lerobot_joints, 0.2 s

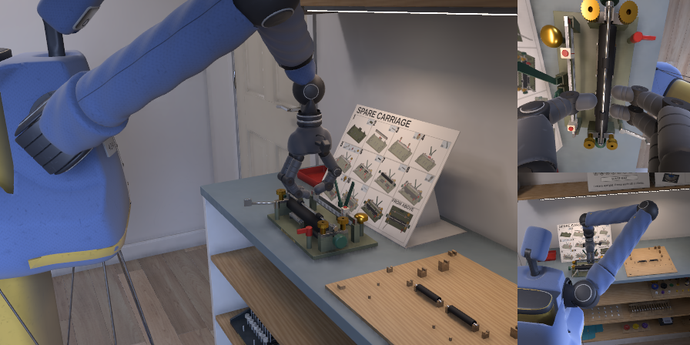R joints 127 33 -120 122 -67 21 -16, 637 -141 109, 0 0 -100, -98 -20 0, 18, tips 0 -21 158, 15 20 160, -15 20 160. Torso joints 587. Base. Camera 323 -1454 597, 13 94 -30, 99 -15 -5
{"j1.pos": 126.5, "j2.pos": 33.4, "j3.pos": -120.2, "j4.pos": 122.5, "j5.pos": -66.9, "j6.pos": 20.5, "j7.pos": -16.2, "grip.pos": 12, "thumb_x.pos": 0.0, "thumb_y.pos": -21.2, "thumb_z.pos": 158.4, "index_x.pos": 15.2, "index_y.pos": 19.6, "index_z.pos": 159.9, "middle_x.pos": -15.2, "middle_y.pos": 19.6, "middle_z.pos": 159.9, "t1.pos": 587.4, "forward.pos": 0.0, "left.pos": 0.0, "turn_left.pos": 0.0}

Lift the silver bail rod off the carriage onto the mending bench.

{"j1.pos": 125.1, "j2.pos": 32.9, "j3.pos": -121.0, "j4.pos": 123.1, "j5.pos": -65.5, "j6.pos": 18.3, "j7.pos": -15.3, "grip.pos": 12, "thumb_x.pos": 0.0, "thumb_y.pos": -21.2, "thumb_z.pos": 158.5, "index_x.pos": 15.2, "index_y.pos": 19.0, "index_z.pos": 160.1, "middle_x.pos": -15.2, "middle_y.pos": 19.0, "middle_z.pos": 160.1, "t1.pos": 586.7, "forward.pos": 0.0, "left.pos": 0.0, "turn_left.pos": 0.0}
